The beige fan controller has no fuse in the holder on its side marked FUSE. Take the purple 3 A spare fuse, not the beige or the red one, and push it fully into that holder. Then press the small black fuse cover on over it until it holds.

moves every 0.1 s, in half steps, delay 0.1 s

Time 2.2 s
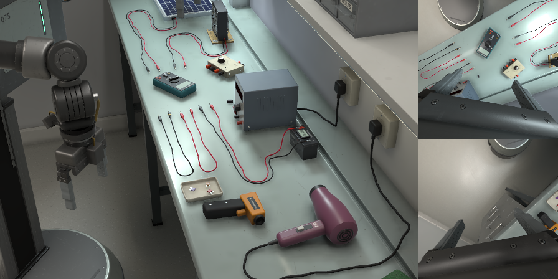C534 R432708514500600500541500591110e372625517 L481692719500600500541500591110e439605763

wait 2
L501500504
L500498511498498499500
L502498518496496499500
L502498524494494498500e483506524
L502498530494494498500e477506528
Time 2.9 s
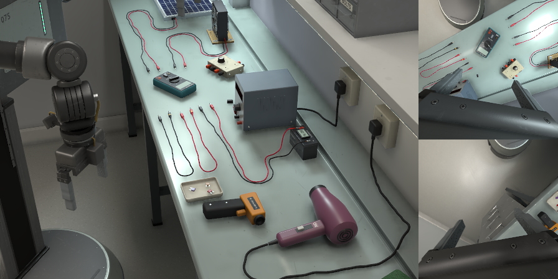C534 R432708514500600500541500591110e372625517 L481692722501600498539501592110e438606765

L502500537492492497500e475512535
L502502541491492497500e472520543
L501504545491492497500e469524546
L498510546489490496500e468530548
L496516547486490497500e465536551
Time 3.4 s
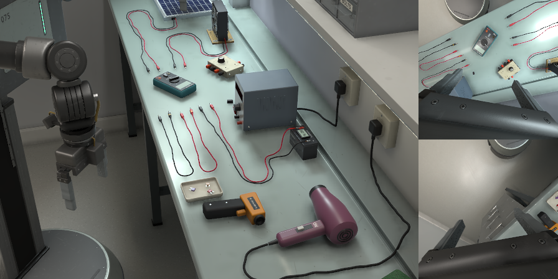C534 R432708514500600500541500591110e372625517 L482692732504599490533508594110e431610775

L495520545485492499500e467544552
L494526540484494498500e468554552
L494534534482494498500e471560551
L493542525481496500500
L494548517480498501500
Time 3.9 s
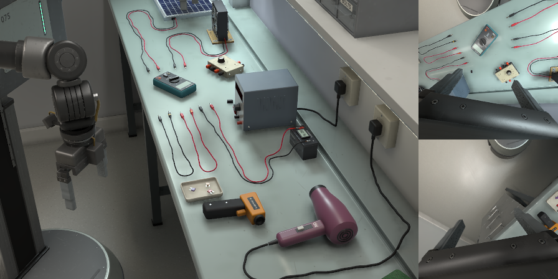C534 R432708514500600500541500591110e372625517 L481699742506597476527522594110e423622789

L494554504478502501500e488582538
L497556490478504501500e497588533
L498560476478508501500e506590524
L501560462478512501500e516588514
L502560448478516501500e525588507
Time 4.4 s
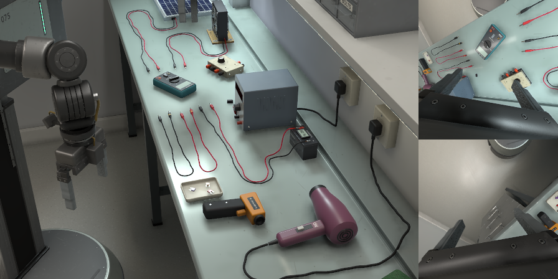C534 R432708515500600500541500591110e372625517 L480715739503589455531542585110e422648798

L506554436481520500500e537582496
L507548426482524498500e548576485
L509542416484528496500e553572477
Re502500501 L508534412487528495500e558558468
L508530407489530494500e565544462
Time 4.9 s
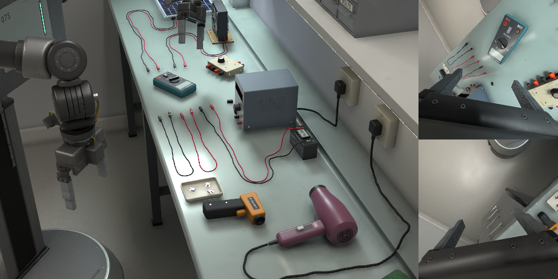C534 R432708514500600500541500591110e372625517 L481727720493581442549553569110e434667794

L510520408493534491500e570530453
L510514412498536489500e570516447
L510512419500536487500e571508443
L510510429505538485500e568494440
L512510443510538484500e563480438
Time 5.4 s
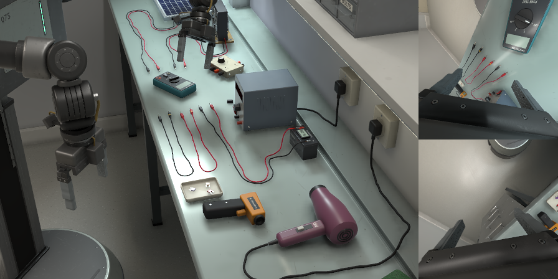C534 R432708514500600500541500591110e372625517 L484731700484581444570550551110e448671783

L516506457513540481500e561470437
L519504471516540480500e553460440
L525504483518538479500e546458442
L529500496521536478500e537452443
L530494504523534478500e532446448
